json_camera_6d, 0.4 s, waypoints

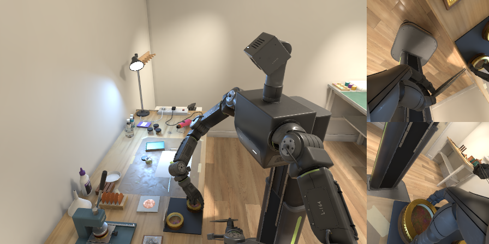R 58 409 1171, 3 89 45, 77 27 -58, 80, tips 13 -8 104, 20 83 105, 6 86 105, -8 34 55, -18 33 50. L 186 401 924, 11 -45 89, -19 -88 -43, 2, tips 12 -32 105, 20 -47 105, 5 -46 105, -8 -34 52, -18 -33 47. Base. Camera 1693, -3 -89 -46
{"right": {"position": [0.058, 0.409, 1.171], "rotation": [0.640, -0.364, 0.677, 0.768, 0.272, -0.579], "gripper": 0.080, "thumb": [0.013, -0.008, 0.104], "index": [0.020, 0.083, 0.105], "middle": [0.006, 0.086, 0.105], "ring": [-0.008, 0.034, 0.055], "little": [-0.018, 0.033, 0.050]}, "left": {"position": [0.186, 0.401, 0.924], "rotation": [-0.975, 0.125, 0.185, -0.195, -0.883, -0.426], "gripper": 0.002, "thumb": [0.012, -0.032, 0.105], "index": [0.020, -0.047, 0.105], "middle": [0.005, -0.046, 0.105], "ring": [-0.008, -0.034, 0.052], "little": [-0.018, -0.033, 0.047]}, "base": [0.000, 0.000, 0.000]}

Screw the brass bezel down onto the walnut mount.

{"right": {"position": [0.058, 0.413, 1.172], "rotation": [0.645, -0.364, 0.671, 0.763, 0.278, -0.583], "gripper": 0.062, "thumb": [0.013, 0.002, 0.106], "index": [0.020, 0.078, 0.106], "middle": [0.006, 0.081, 0.105], "ring": [-0.008, 0.034, 0.055], "little": [-0.018, 0.033, 0.050]}, "left": {"position": [0.186, 0.401, 0.924], "rotation": [-0.973, 0.124, 0.192, -0.197, -0.884, -0.424], "gripper": 0.000, "thumb": [0.013, -0.036, 0.103], "index": [0.019, -0.045, 0.105], "middle": [0.005, -0.045, 0.105], "ring": [-0.008, -0.034, 0.052], "little": [-0.018, -0.033, 0.047]}, "base": [0.000, 0.000, 0.000]}
